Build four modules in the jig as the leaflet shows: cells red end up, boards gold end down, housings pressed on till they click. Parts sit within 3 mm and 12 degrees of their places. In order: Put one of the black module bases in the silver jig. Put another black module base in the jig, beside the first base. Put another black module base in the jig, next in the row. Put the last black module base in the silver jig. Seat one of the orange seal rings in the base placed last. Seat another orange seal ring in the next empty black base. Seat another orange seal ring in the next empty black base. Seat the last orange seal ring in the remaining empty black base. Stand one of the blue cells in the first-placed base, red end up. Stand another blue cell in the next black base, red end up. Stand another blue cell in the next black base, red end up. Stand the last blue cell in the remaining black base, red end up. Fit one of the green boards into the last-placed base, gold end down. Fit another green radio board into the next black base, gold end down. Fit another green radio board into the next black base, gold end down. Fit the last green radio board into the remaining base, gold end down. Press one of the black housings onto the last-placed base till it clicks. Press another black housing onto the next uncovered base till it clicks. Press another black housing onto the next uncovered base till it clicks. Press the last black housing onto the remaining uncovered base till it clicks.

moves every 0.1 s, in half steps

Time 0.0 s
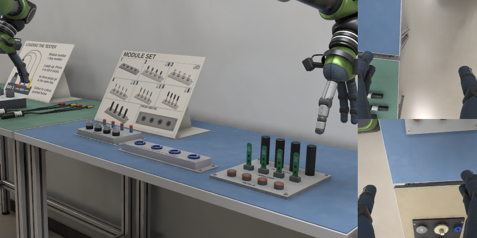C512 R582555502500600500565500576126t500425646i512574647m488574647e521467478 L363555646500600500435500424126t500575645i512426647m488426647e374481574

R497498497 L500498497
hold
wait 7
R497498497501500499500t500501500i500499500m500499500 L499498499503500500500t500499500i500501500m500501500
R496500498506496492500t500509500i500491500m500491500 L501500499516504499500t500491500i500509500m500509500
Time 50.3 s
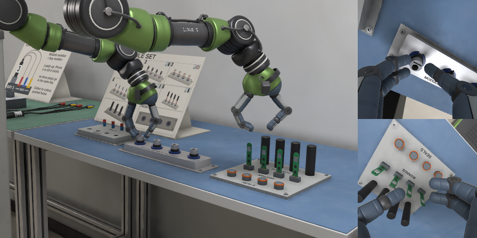C512 R547571540500600500400500497032t500475629i512524631m488524631e459501493 L474586609497600499595503468022t500520645i512481647m488481647e388501575

R422602538 L479456524
R429596534 L460452545
R439586530 L442450566501500499500
R458566520 L429450582
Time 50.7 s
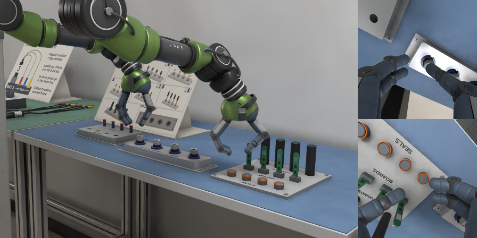C512 R536587546500600500400500496032t500475629i512524631m488524631e457501492 L467578617497600500595502468026t500522645i512479647m488479647e385501573

R473546513501498501500 L422452589
R487526504 L422452592500498500500
L424450593
L422450592500498500500
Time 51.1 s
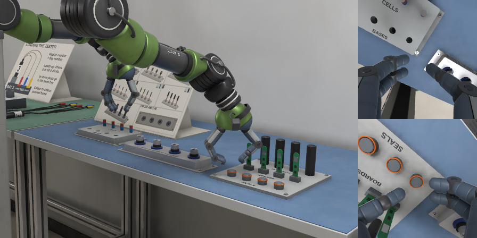C512 R534591547499600500400499495032t500475629i512524631m488524631e458501493 L455570632498600499595501469026t500522645i512479647m488479647e382501573

L421450593501500499500
L421450593
L422452592
L429458585500500500500
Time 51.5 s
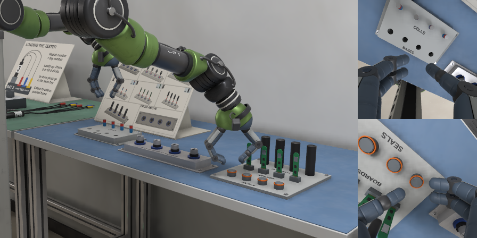C512 R534591547499600500400499495032t500475629i512524631m488524631e458501493 L442562647500600500595500469026t500522645i512479647m488479647e383501577

L438466574
L455482554
L472496534
L484504516
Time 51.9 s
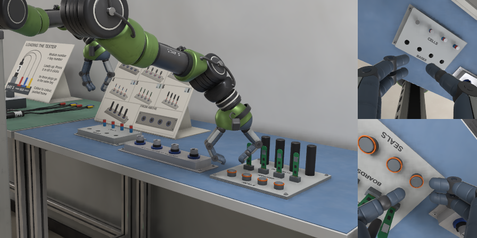C512 R534591547499600500400499495032t500475629i512524631m488524631e458501493 L435559656500600499595500469026t500522645i512479647m488479647e384500582

hold
hold
hold
R499508499
R499518499
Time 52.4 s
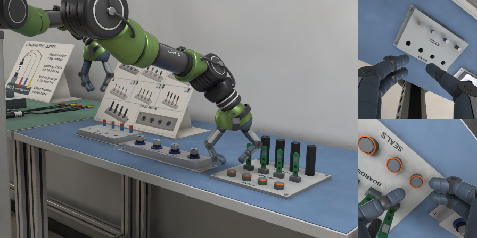C512 R534592547499600500400499495032t500475629i512524631m488524631e458501493 L434560657500600500595500469026t500522645i512479647m488479647e384500583

R499526499
R500526500
R500520500
R499514499
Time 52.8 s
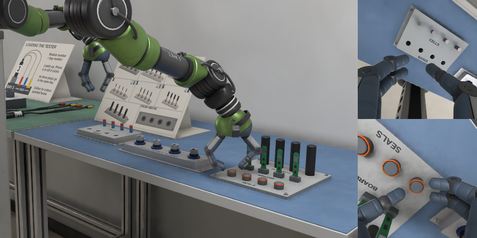C512 R534596547499600500400499495032t500475629i512524631m488524631e460501494 L434560657500600500595500469026t500522645i512479647m488479647e384500583

hold
hold
hold
Rt500504501i500496500m500496500
Ri500495500m500495500
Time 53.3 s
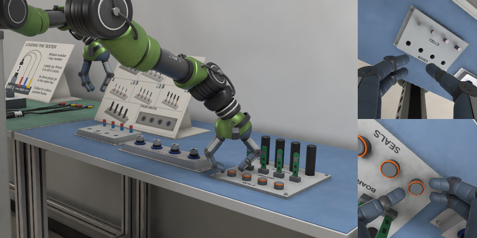C512 R534597547499600500400499495031t500475629i512524631m488524631e460501494 L434560657500600500595500469026t500522645i512479647m488479647e384500583

Rt500505500i500495500m500495500
Rt500505500i500495500m500495500
Rt500505500i500495500m500495500
Rt500505500i500495500m500495500
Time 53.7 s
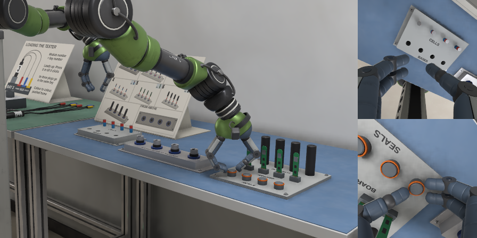C512 R534597547499600500400499495019t500481630i512518631m488518631e460501494 L434560657500600500595500469026t500522645i512479647m488479647e384500583

Rt500505500i500495500m500495500
Rt500505500i500495500m500495500
Rt500505500i500499500m500495500
Rt500506499i500500499m500500499
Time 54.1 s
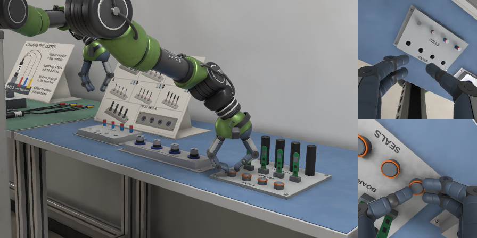C512 R534596547500600500400500495012t500485630i512515632m488514632e460501494 L434560657500600500595500469026t500522645i512479647m488479647e384500583

Rt500501499i500498499m500498499
Rt500503498i500496498m500496498
Rt500504497i500494498m500495498
hold
hold
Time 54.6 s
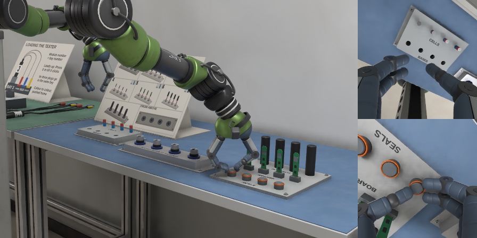C512 R534597547500600500400500495012t500485630i512515632m488514631e460501494 L434560657500600500595500469026t500522645i512479647m488479647e384500583

R500490497
R497476500
R489460508500500497500t500504498i500496498
R473452524m500497498
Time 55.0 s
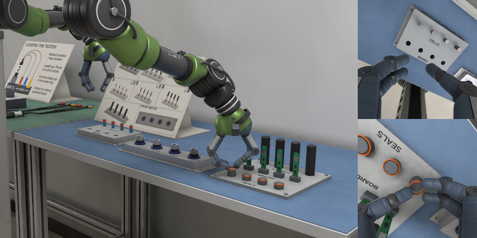C512 R534594548500600500400500495012t500485630i512515632m488514631e459501493 L434560657500600500595500469026t500522645i512479647m488479647e384500583

R448454549500500494500
R425462572500502492500
R407474590500500489500 L499498499
R398484599500500486500
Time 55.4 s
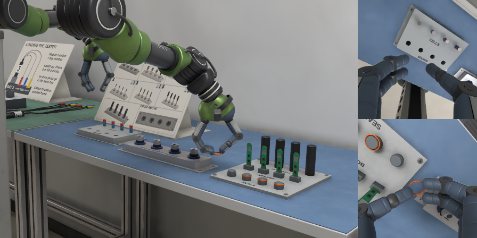C512 R523587558505600500400504496012t500485630i512515632m488514631e457501491 L434560657500600500595500469026t500522645i512479647m488479647e384500583

R397490603501500484500t500505497m500496498
R395494602501500484500
R395494602503500483500
R394494603503500483500
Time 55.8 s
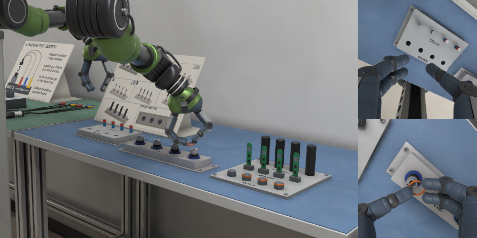C512 R507586575514599500401514496012t500485630i512515632m488514631e460501497 L434560657499600500595500469026t500522645i512479647m488479647e384500583

R394494603501500482500
R392494602500500483500
R392494602501500484500
R397494600500500486500
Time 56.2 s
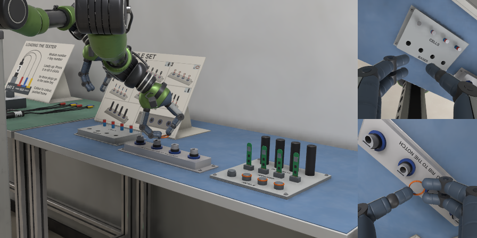C512 R489585592525597500403525496012t500485630i512515632m488514631e459499513 L434560657499600500595500469026t500522645i512479647m488479647e384500583

R404498593500500489500
R415504582500500489500
R436512558
R460516537501500496500
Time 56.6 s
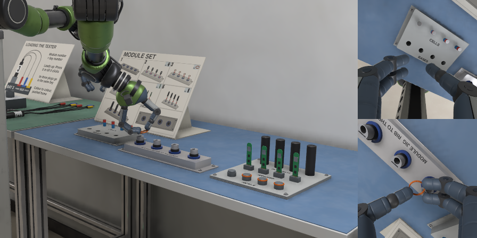C512 R475586607532595500405532496012t500485630i512515632m488514631e452492534 L434560657500600500595500469026t500522645i512479647m488479647e384500583

R482514516
hold
R499502496500500500500
hold
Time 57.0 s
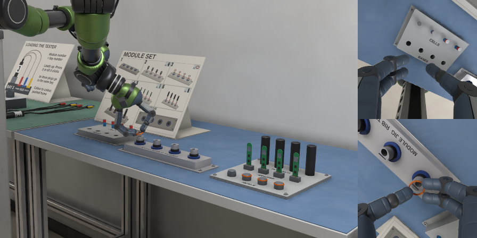C512 R472588609533594501406533496012t500485630i512515632m488514631e450489540 L434560657500600500595500469026t500522645i512479647m488479647e384500582

R500498497
hold
hold
R501500499499502501500
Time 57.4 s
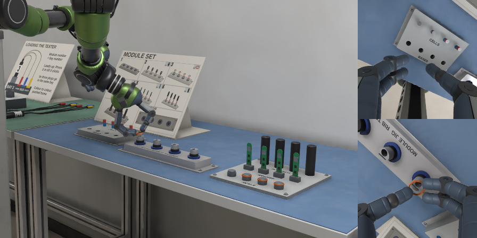C512 R472588609533594501406533496012t500485630i512515632m488514631e450488540 L434560657500600500595500469026t500522645i512479647m488479647e384500583

R501504499494502506500
R503506500494502506500
R501508499
R501504499
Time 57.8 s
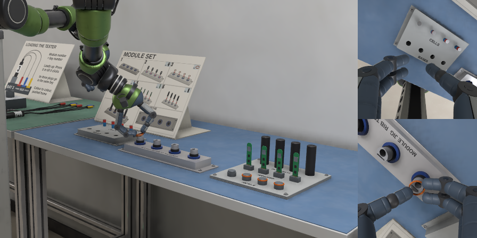C512 R473589609531595498405531496012t500485630i512515632m488514631e450486544 L434560657500600500595500469026t500522645i512479647m488479647e384500583

R503502497499500501500
R503500497499500504500
R503498497499500510500
R503498497500500514500
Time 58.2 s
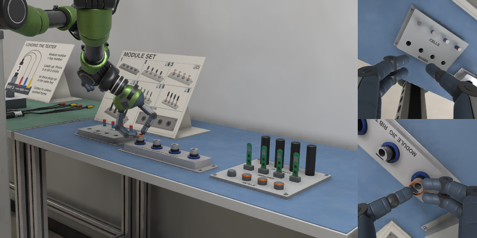C512 R473589609529596497404529496012t500485630i512515631m488514631e451486544 L434560657500600500595500469026t500522645i512479647m488479647e384500583

R504500496500500520500
R504500496500500523500
R504500496499500524500
R503500497500500523500
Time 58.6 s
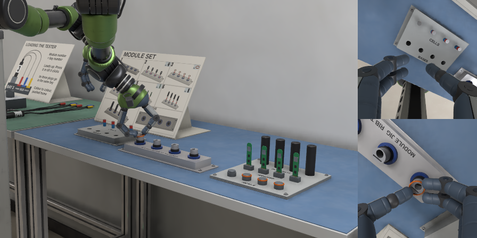C512 R473589609517598496402517496012t500485630i512515631m488514631e454490539 L434560657500600500595500469026t500522645i512479647m488479647e384500583

R501500499500500523500
R501500499500500520500
R501502499499500516500
R501502499500500511500
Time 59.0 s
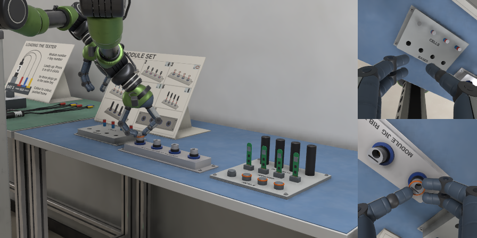C512 R473590609505600496400505496012t500485630i512515631m488514631e457491536 L434560657500600500595500469026t500522645i512479647m488479647e384500583

R500500497
R500498497501500501500
R500498497
hold
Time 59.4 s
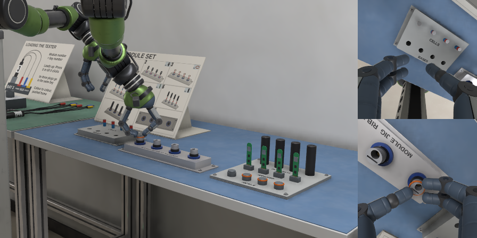C512 R473590609503600496400503496012t500485630i512515631m488514631e457491536 L434560657500600500595500469026t500522645i512479647m488479647e384500583

hold
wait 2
R501498496
hold
hold
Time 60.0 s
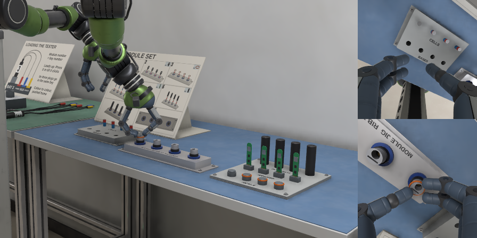C512 R473590609503600496400503496012t500485630i512515631m488514631e457491536 L434560657500600500595500469026t500522645i512479647m488479647e384500583

hold
Rm500497499
Rt500502499i500498499m500499500
Rt500499500i500501500m500501500
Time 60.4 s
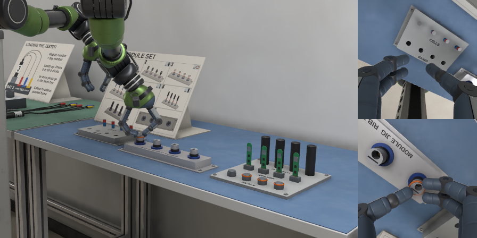C512 R473590609503600496400503496012t500485630i512515632m488514631e457491536 L434560657500600500595500469026t500522645i512479647m488479647e384500583

Rt500498500i500502500m500502500
Rt500496500i500504500m500504500
Rt500493500i500507500m500507500
Ri500505500
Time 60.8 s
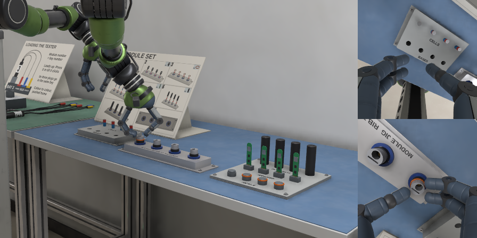C512 R473590609503600496400503496021t500480630i512519632m488518631e457491536 L434560657500600500595500469026t500522645i512479647m488479647e384500583

Ri500503499
hold
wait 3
R501488499
R503478497
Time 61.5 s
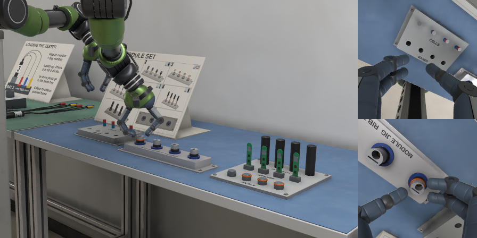C512 R473590609503600496400503496026t500478630i512521631m488521631e457491535 L434560657500600500595500469026t500522645i512479647m488479647e384500583

R513470484
R528466469t500497500i500503500m500503500
R552474442
R574484421
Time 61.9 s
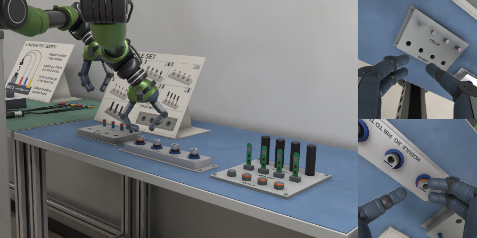C512 R477585606503600496400503496030t500476630i512523631m488523631e459495527 L434560657500600499595500469026t500522645i512479647m488479647e384500583

R591496404501500501500
R598500400
R600504397
R602504395503500500500
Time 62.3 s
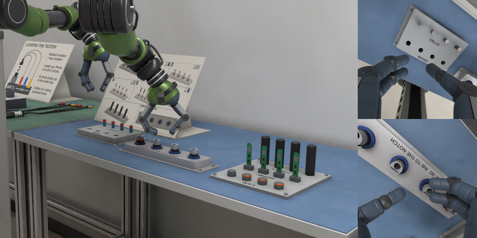C512 R493584590502600497400502496032t500475630i512524631m488524631e462500510 L434560657500600500595500469026t500522645i512479647m488479647e384500583

R600504394
R600504394503500500500
R599504395
R600506397
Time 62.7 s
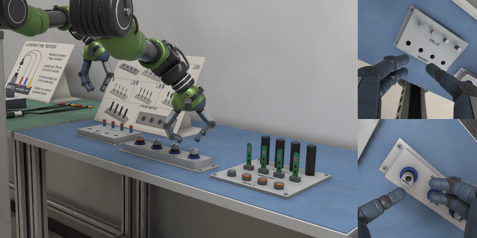C512 R510585573501600498400501496032t500475630i512524631m488524631e461501497 L434560657500600500595500469026t500522645i512479647m488479647e384500583

R600504397503500500500
R602504395
R600504394
R600506397
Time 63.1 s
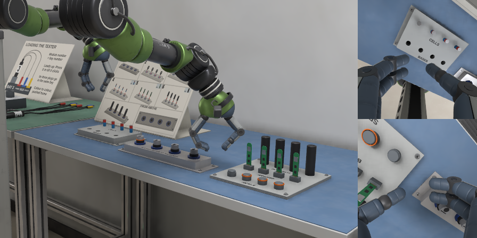C512 R527586556500600500400500496032t500475630i512524631m488524631e458501492 L434560657500600500595500469026t500522645i512479647m488479647e384500583

R592512405500500500500
R581518417
R558524439
R535524462
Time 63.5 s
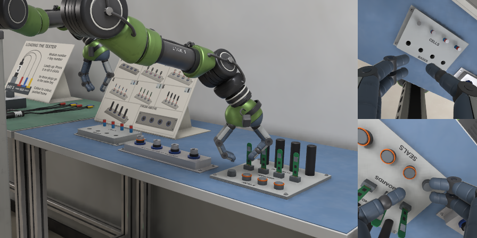C512 R540589541499600500400499496032t500475630i512524631m488524631e458501493 L434560657500600500595500469026t500522645i512479647m488479647e384500583

R516518482
hold
hold
hold
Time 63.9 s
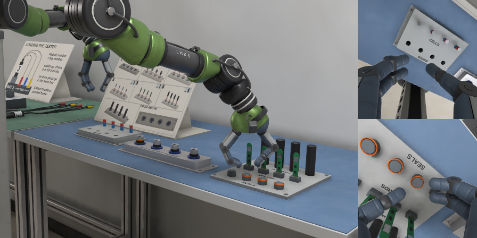C512 R543591539500600500400500496032t500475630i512524631m488524631e459501494 L434560657500600500595500469026t500522645i512479647m488479647e384500583

hold
hold
R497500500
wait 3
R500510500
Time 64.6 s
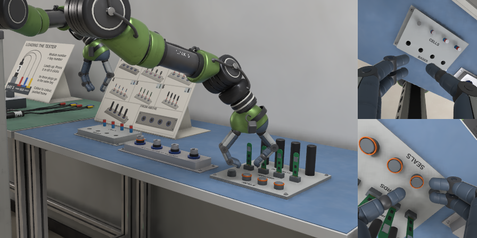C512 R542591539500600499400500496032t500475630i512524631m488524631e459501494 L434560657500600500595500469026t500522645i512479647m488479647e384500583

R499520501
R499526501
R500526500
R499520499
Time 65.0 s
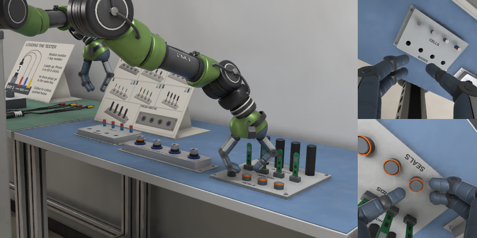C512 R542595540500600499400500496032t500475630i512524631m488524631e461501495 L434560657500600500595500469026t500522645i512479647m488479647e384500583

R499514499
R499506499
hold
hold
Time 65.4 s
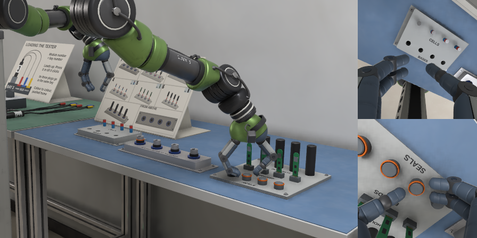C512 R542597540500600500400500496032t500475630i512524631m488524631e462501495 L434560657500600500595500469026t500522645i512479647m488479647e384500583

Rt500505500i500496500m500495500
Ri500495500m500494500
Rt500506500i500495500
Rt500506500i500495500m500494499
Rt500506500i500495500m500494499
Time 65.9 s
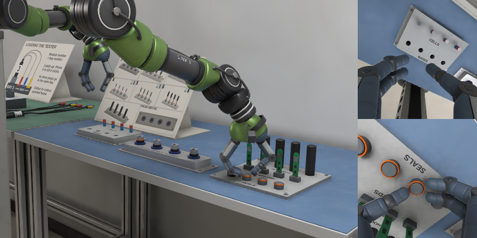C512 R542597540500600500400500496020t500481630i512519631m488518631e462501495 L434560657500600500595500469026t500522645i512479647m488479647e384500583

Rt500506500i500495500m500494500
Rt500506500i500495500m500495500
Rt500500499i500499500m500495500
Rt500502498i500498498m500498498
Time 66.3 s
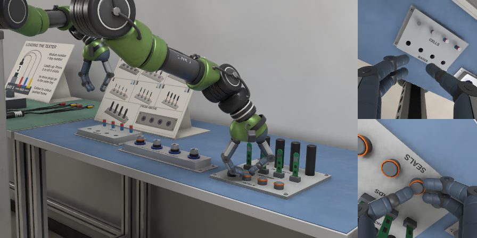C512 R542597540500600500400500496012t500486630i512516632m488514632e462501495 L434560657500600500595500469026t500522645i512479647m488479647e384500583

Rt500504497i500497497m500497497
Rt500504498i500498498m500498498
Rt500503499i500498499m500499499
hold
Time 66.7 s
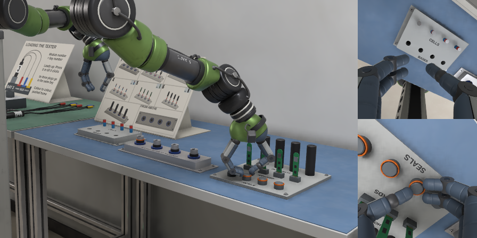C512 R542597540500600500400500496012t500486629i512516630m488514631e462501495 L434560657500600500595500469026t500522645i512479647m488479647e384500583

Rm500498499
hold
hold
R499488499
R497476500
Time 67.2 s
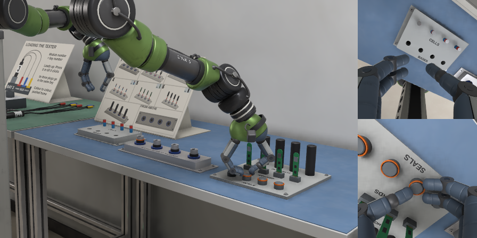C512 R542596540500600500400500496012t500485629i512516630m488513631e462501495 L434560657500600500595500469026t500522645i512479647m488479647e384500583

R489462508501500499500t500503498
R476452521500500497500t500504498
R452454545500500494500
R431462566500500492500
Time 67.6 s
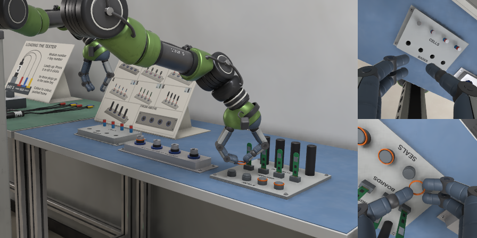C512 R538589544502600499400502496012t500486629i512516630m488514631e458501493 L434560657500600500595500469026t500522645i512479647m488479647e384500583

R415476585501500487500i500497499
R405484592501500487500
R402490598501500484500
R401492596503500483500
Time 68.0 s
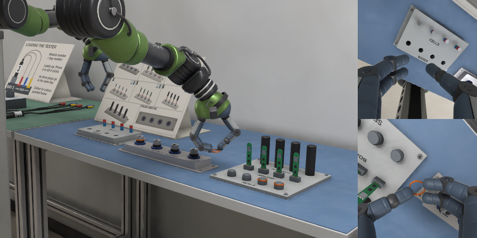C512 R522586560510599499401510496012t500486629i512516630m488514631e457501490 L434560657500600500595500469026t500522645i512479647m488479647e384500583

R401494596503500483500
R401492596503500483500
R401492596503500483500
R400492598501500482500
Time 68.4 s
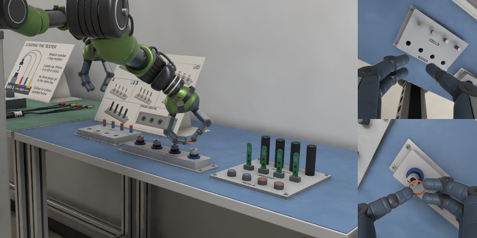C512 R507585576521598501402521496012t500486629i512516631m488514631e460501495 L434560657499600500595500469026t500522645i512479647m488479647e384500583

R400494598501500484500
R401496596501500484500
R411500586501500487500
R422508575500500489500
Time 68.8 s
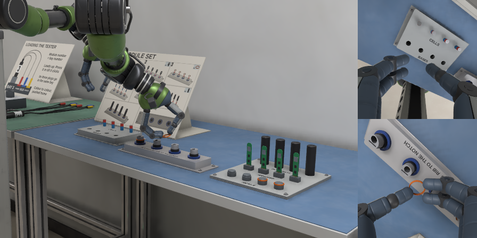C512 R491585592531595501405531496012t500486629i512516631m488514631e459500510 L434560657500600500595500469026t500522645i512479647m488479647e384500583

R443516551500500492500
R466520531
R486516511
hold
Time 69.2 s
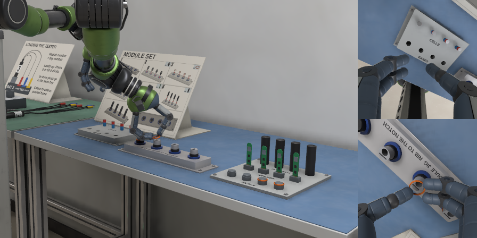C512 R485588597534594501406534496012t500486629i512516631m488514631e457497522 L434560657500600500595500469026t500522645i512479647m488479647e384500583

hold
hold
hold
hold
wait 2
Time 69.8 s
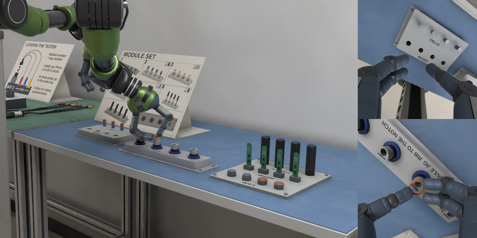C512 R485588597533594501406534496012t500486629i512516631m488514631e457497522 L434560657500600500595500469026t500522645i512479647m488479647e384500583

hold
R501498496
Rt500505497
hold
hold
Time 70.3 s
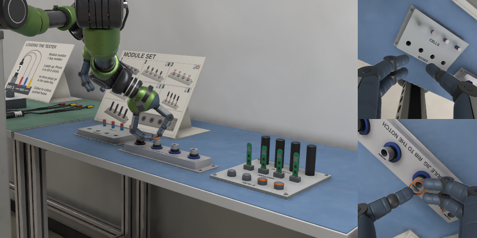C512 R486588597533594501406533496012t500486629i512516631m488514631e457497522 L434560657500600500595500469026t500522645i512479647m488479647e384500583

hold
R500502500496500501500
R500504500493502501500
R500504500493502501500
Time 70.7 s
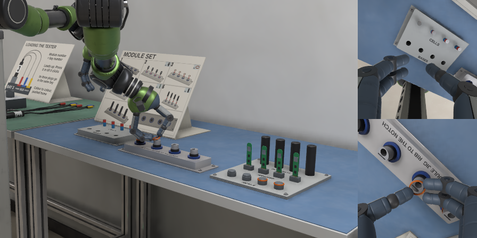C512 R486588597533594499406533496012t500486629i512516631m488514631e457496523 L434560657500600500595500469026t500522645i512479647m488479647e384500583

R501504499494502500500
hold
R501500499
R503500497500500506500
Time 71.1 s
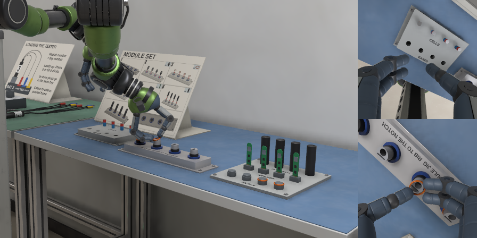C512 R486589597533594497406533496012t500486629i512516631m488514631e457496526 L434560657500600500595500469026t500522645i512479647m488479647e384500583

R504500496500500511500
R504500496499500518500
R504500499500500523500
R503500497499500524500
